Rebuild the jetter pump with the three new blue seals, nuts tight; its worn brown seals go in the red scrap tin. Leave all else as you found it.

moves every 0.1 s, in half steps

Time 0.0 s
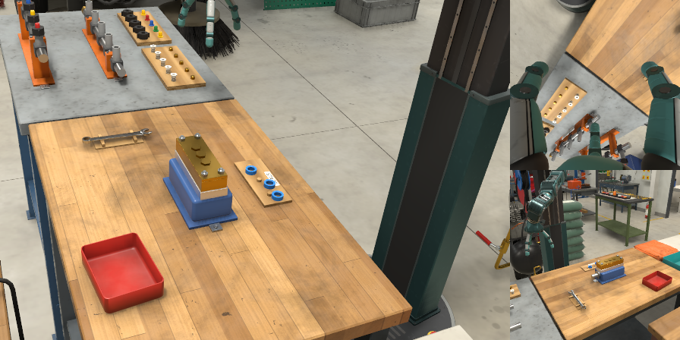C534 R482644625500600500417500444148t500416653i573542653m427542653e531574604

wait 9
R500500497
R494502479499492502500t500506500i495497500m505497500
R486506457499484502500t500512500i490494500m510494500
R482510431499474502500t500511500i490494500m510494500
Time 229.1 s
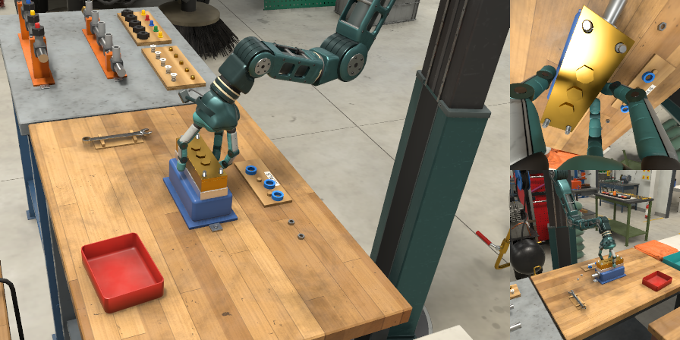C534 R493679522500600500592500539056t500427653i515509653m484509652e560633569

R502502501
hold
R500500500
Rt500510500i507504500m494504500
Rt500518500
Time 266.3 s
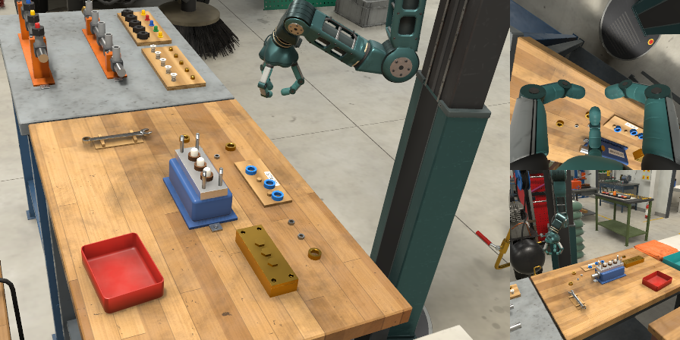C534 R528677608499600499543500410034t500475637i522513637m478513637e598641591

R561462574501532498500
R563464575501532498500
R563466575501532498500
R563468575501534498500
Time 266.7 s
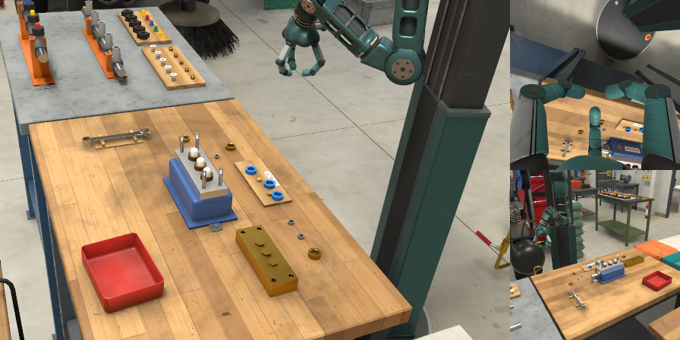C534 R543669624499600499519499402034t500475637i522513637m478513637e602640587

R561470576501534498500
R561472576501532498500
R560476575504532498500
R556484570504530498500
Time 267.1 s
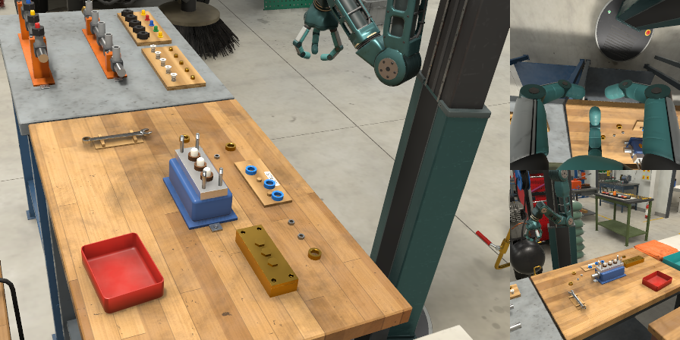C534 R556663640499600500494500400034t500475637i522513637m478513637e597641584

R545496555501524498500
R528506539501516498500
R512506520
hold
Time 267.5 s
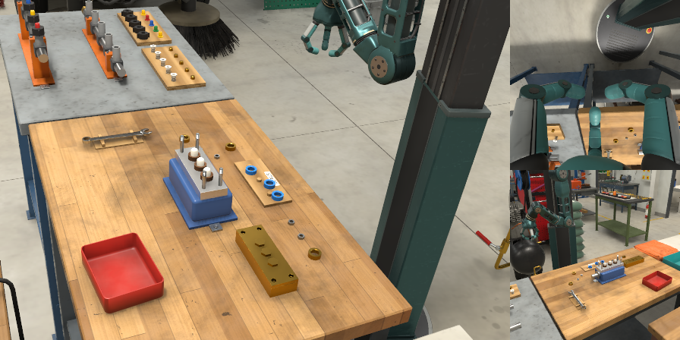C534 R561664647499600500484500401034t500475637i522513637m478513637e593641585

R500500500
hold
hold
B499500504
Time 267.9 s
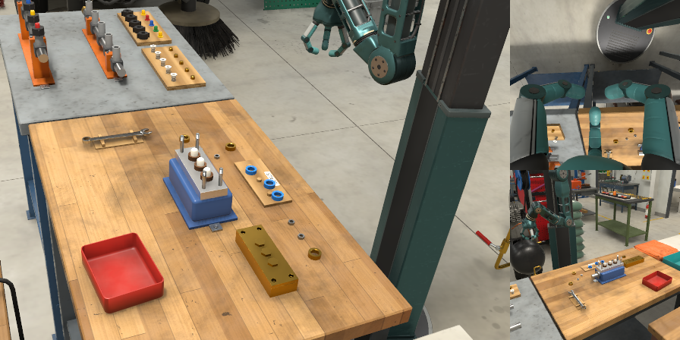C534 R561664647499600501485501401034t500475637i522513637m478513637e593641585

B497500512
B495500521
B494500530
B493500538
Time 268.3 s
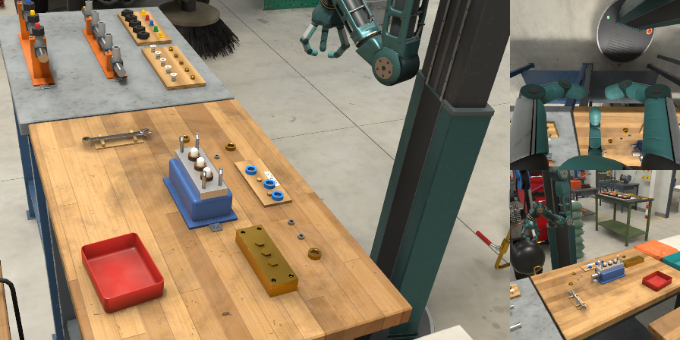C534 R560664644499600501492500400034t500475637i522513637m478513637e596641585

B491500546
B489499552
R500500500 B487499559
B486499564
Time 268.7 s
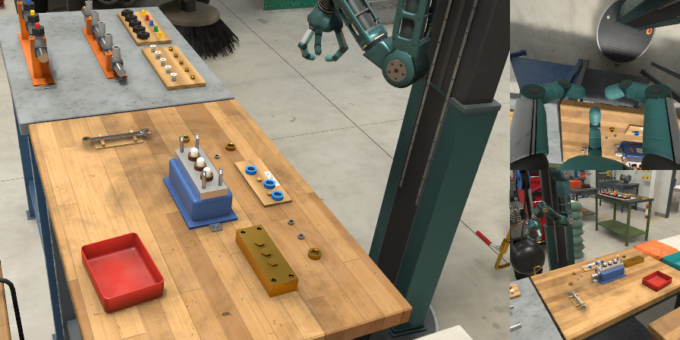C534 R557664636499600500508501400034t500475637i522513637m478513637e602641584

B485499569
B484499574
B483499578
B483499581
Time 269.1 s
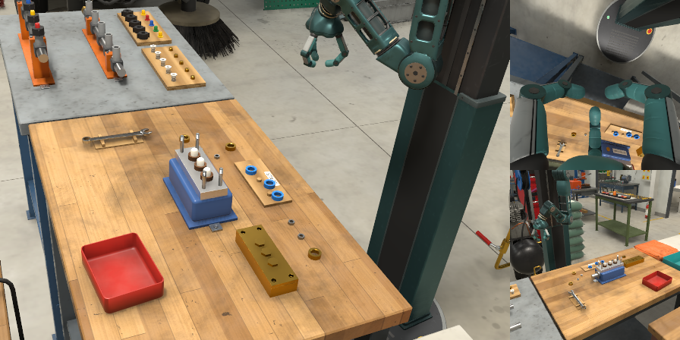C534 R556664625499600500530501404034t500475637i522513637m478513637e611641584

R500500500 B483498583
B482498585
B482498584
R500500500 B482498582
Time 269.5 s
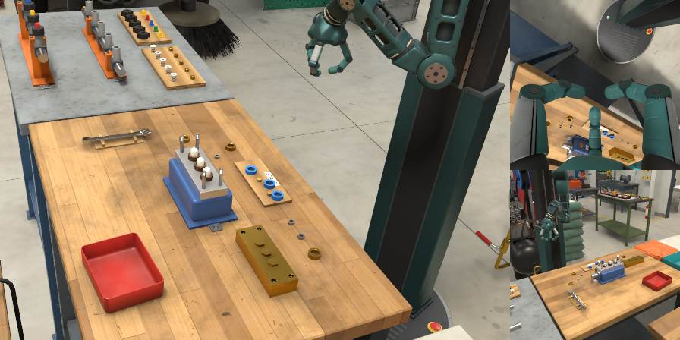C534 R557664613499600500553501415034t500475637i522513637m478513637e620641586

B483498580
B484498577
B484498574
B485499569
